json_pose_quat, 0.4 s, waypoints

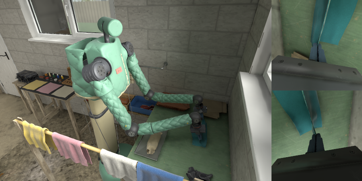R 827 -13 898, 32 0 -95, 95 0 32, 2. L 825 242 898, 32 0 -95, -95 0 -32, 2. Base. Camera 758 -1065 1974, -35 77 -53, 92 38 -6
{"right": {"position": [0.827, -0.013, 0.898], "rotation": [0.114, 0.699, 0.697, 0.116], "gripper": 0.002}, "left": {"position": [0.825, 0.242, 0.898], "rotation": [0.113, -0.698, 0.698, -0.115], "gripper": 0.002}, "base": [0.000, 0.000, 0.000]}

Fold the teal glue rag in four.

{"right": {"position": [0.811, -0.013, 0.887], "rotation": [0.142, 0.694, 0.692, 0.142], "gripper": 0.004}, "left": {"position": [0.809, 0.242, 0.887], "rotation": [0.142, -0.692, 0.693, -0.143], "gripper": 0.004}}
